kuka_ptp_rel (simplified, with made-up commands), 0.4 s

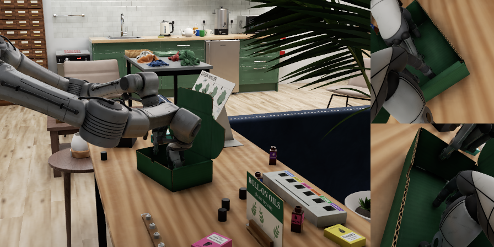R joints 60 35 -66 79 95 -55 -46, 673 -64 15, 1 0 -100, 1 100 0, 42, tips 12 11 131, 16 91 131, 7 47 80, -11 44 71. L joints 47 32 -44 99 63 -84 -13, 627 103 75, -8 25 -97, -30 92 26, 65, tips 9 10 133, 26 -99 136, 7 -44 78, -11 -44 71. Torso joints 721. Base. Camera 330 -1430 571, 26 93 -26, 96 -27 -1

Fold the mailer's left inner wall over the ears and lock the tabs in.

R: GRIP(26.7)
R: SET_thumb({thumb_x 0.0, thumb_y 1.0, thumb_z -0.1})
L: PTP_REL {A1 1.00, A2 0.12, A3 -1.59, A4 -0.63, A5 -0.53, A6 -2.38, A7 0.69}
L: GRIP(62.5)
